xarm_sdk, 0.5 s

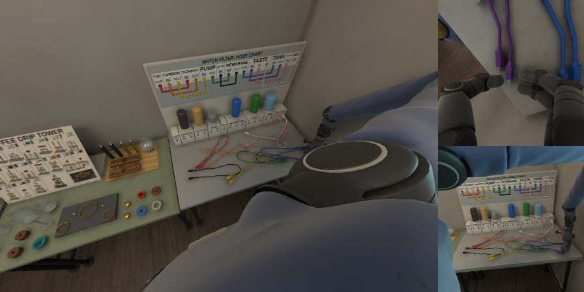R 242 -883 20, -14 15 -98, 54 -82 -20, 26, tips 0 -25 159, 15 23 160, -15 23 160. Base. Head -34 52. Camera 114 -55 905, 51 -35 -79, -57 -82 -1
arm.set_servo_cartesian([242.5, -882.8, 19.8, -168.2, 1.8, 33.8])
arm.set_gripper_position(144)
arm.move_thumb(0.0, -24.8, 158.7)
arm.move_index(15.2, 23.4, 160.4)
arm.move_middle(-15.2, 23.4, 160.4)
base.move(0.0, 0.0, 0.0)
head.move(-34.4, 51.6)

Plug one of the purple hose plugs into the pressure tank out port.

arm.set_servo_cartesian([242.1, -882.7, 6.4, -168.3, 1.8, 33.8])
arm.set_gripper_position(146)
arm.move_thumb(0.0, -25.0, 158.8)
arm.move_index(15.2, 22.9, 160.8)
arm.move_middle(-15.2, 23.7, 160.5)
